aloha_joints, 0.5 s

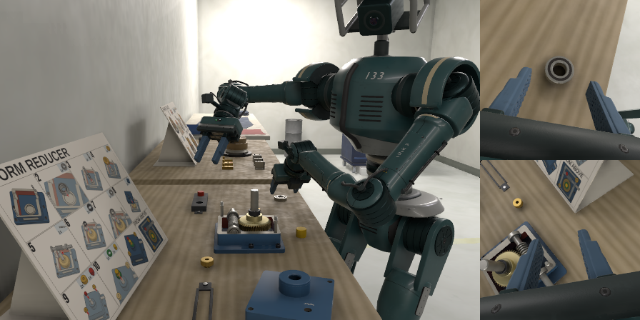R joints 82 65 -84 130 -122 55 43, 472 -166 189, 61 36 -71, 50 -86 0, 43. L joints 45 -2 -89 107 -127 59 -8, 165 -228 46, -25 -66 -70, -94 35 1, 66. Torso joints 436. Base. Camera 958 761 392, -52 -83 -20, -85 53 1
[0.791, -0.030, -1.556, 1.874, -2.215, 1.031, -0.138, 0.60, 1.425, 1.135, -1.465, 2.262, -2.135, 0.963, 0.754, 0.39, 0.436, 0.000, 0.000, 0.000]

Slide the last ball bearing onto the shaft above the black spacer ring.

[0.748, -0.100, -1.594, 1.767, -2.263, 0.988, -0.144, 0.47, 1.425, 1.135, -1.465, 2.262, -2.135, 0.963, 0.754, 0.39, 0.436, 0.000, 0.000, 0.000]
